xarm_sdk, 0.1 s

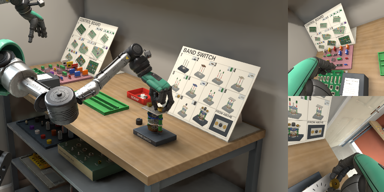R 251 -726 972, 0 0 -100, -7 -100 0, 16, tips 15 32 124, 24 62 125, 6 64 125, -9 40 60, -21 40 55. L 507 -67 1127, 0 0 -100, -100 0 0, 96, tips 15 12 123, 21 -106 124, 4 -106 125, -13 -107 122, -28 -104 102. Base. Camera -1091 -1107 1525, 89 30 -34, 32 -95 1
right.set_servo_cartesian([250.7, -725.6, 971.7, 179.9, 0.2, -3.7])
right.set_gripper_position(141)
right.move_thumb(14.8, 32.0, 124.1)
right.move_index(23.9, 61.8, 124.6)
right.move_middle(5.6, 64.1, 124.5)
right.move_ring(-9.3, 39.9, 60.1)
right.move_little(-21.4, 40.0, 54.9)
left.set_servo_cartesian([507.2, -66.9, 1126.8, 179.9, 0.0, -90.0])
left.set_gripper_position(850)
left.move_thumb(15.1, 12.0, 123.1)
left.move_index(21.1, -105.7, 124.2)
left.move_middle(4.0, -106.2, 125.3)
left.move_ring(-12.5, -106.9, 121.5)
left.move_little(-28.2, -104.4, 102.2)
base.move(0.0, 0.0, 0.0)

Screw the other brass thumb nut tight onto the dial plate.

right.set_servo_cartesian([249.8, -725.3, 971.6, 180.3, 0.2, 23.5])
right.set_gripper_position(166)
right.move_thumb(14.8, 30.6, 124.1)
right.move_index(23.9, 64.8, 124.6)
right.move_middle(5.6, 66.6, 124.5)
right.move_ring(-9.4, 40.1, 59.4)
right.move_little(-21.2, 40.0, 55.2)
left.set_servo_cartesian([506.4, -66.6, 1127.3, 180.0, 0.0, -90.0])
base.move(-0.1, 0.0, 0.0)
